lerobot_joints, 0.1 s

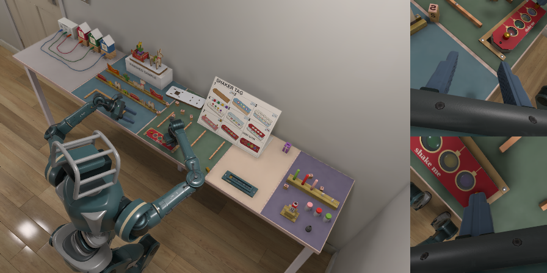R joints 93 18 -82 75 -89 87 -5, 545 -25 39, 10 19 -98, 89 -45 1, 0. L joints 47 58 -27 99 -81 69 -31, 535 252 75, 45 -68 -57, -84 -55 0, 55. Torso joints 245. Base. Camera -359 -724 1518, 55 31 -77, 57 -82 8
{"right_j1.pos": 93.3, "right_j2.pos": 17.5, "right_j3.pos": -81.5, "right_j4.pos": 75.0, "right_j5.pos": -88.5, "right_j6.pos": 87.5, "right_j7.pos": -5.3, "right_grip.pos": 0, "left_j1.pos": 47.4, "left_j2.pos": 58.0, "left_j3.pos": -26.6, "left_j4.pos": 98.7, "left_j5.pos": -80.9, "left_j6.pos": 69.2, "left_j7.pos": -31.2, "left_grip.pos": 50, "t1.pos": 244.7, "forward.pos": 0.0, "left.pos": 0.0, "turn_left.pos": 0.0}

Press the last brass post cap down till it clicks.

{"right_j1.pos": 94.6, "right_j2.pos": 18.5, "right_j3.pos": -80.5, "right_j4.pos": 76.1, "right_j5.pos": -87.4, "right_j6.pos": 88.4, "right_j7.pos": -4.9, "right_grip.pos": 36, "left_j1.pos": 47.6, "left_j2.pos": 58.1, "left_j3.pos": -26.6, "left_j4.pos": 98.8, "left_j5.pos": -80.8, "left_j6.pos": 69.4, "left_j7.pos": -31.0, "left_grip.pos": 50, "t1.pos": 244.1, "forward.pos": 0.1, "left.pos": 0.0, "turn_left.pos": 0.0}
